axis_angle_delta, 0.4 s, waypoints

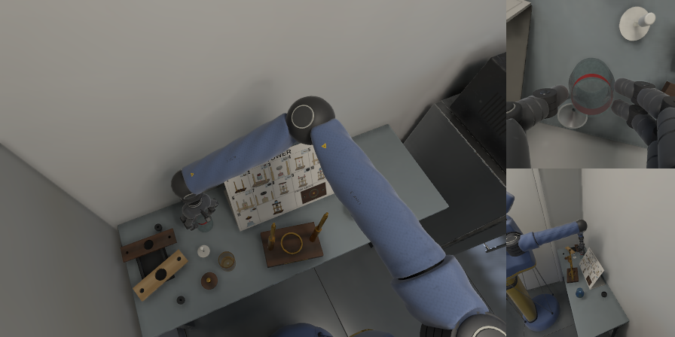R 798 33 97, 0 0 -100, -3 100 0, 56, tips 0 -40 176, 15 39 178, -15 39 178. Base. Camera 322 87 1342, 39 -25 -89, -56 -83 -1

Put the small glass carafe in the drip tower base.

position: 0.0 0.0 0.0; gripper: 4.2; thumb: 0.0 0.8 0.0; index: 0.0 -0.7 0.0; middle: 0.0 -0.7 0.0
base: 0.0 0.0 0.0
